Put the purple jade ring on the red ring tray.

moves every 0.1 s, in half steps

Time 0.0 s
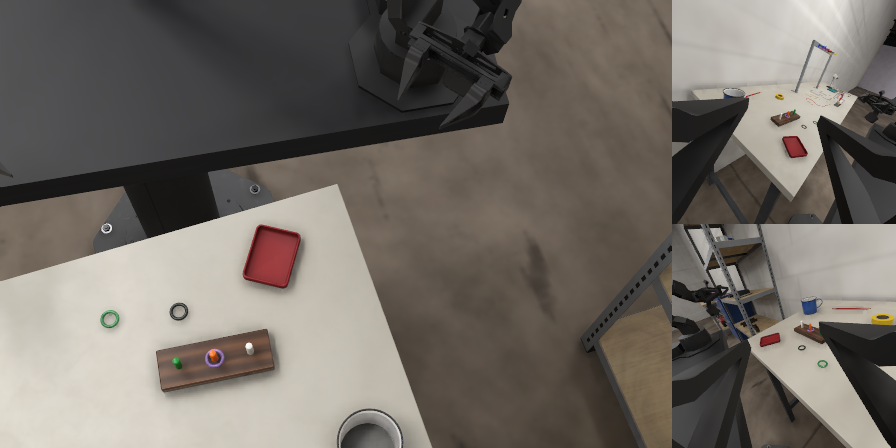C567 R388788383593509465465503406066 L530776409445508417416497555066

R502490499497500497500 L502494499497500500500
L494492490499500496500
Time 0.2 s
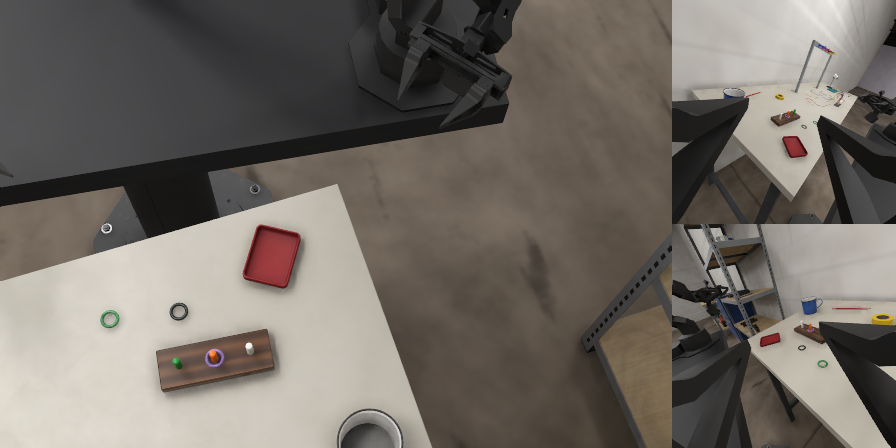C567 R388788383593509465465503406066 L530776409445508417416497555066

L482488476501502489495
L461494451507504484500
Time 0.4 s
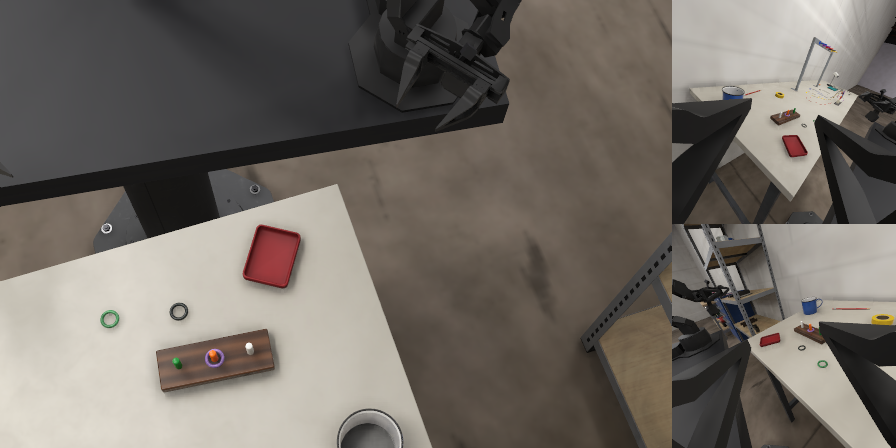C567 R388788383593509465465503406066 L529776407445510417417497555061

L442502426513508478497
L422512409520512475500
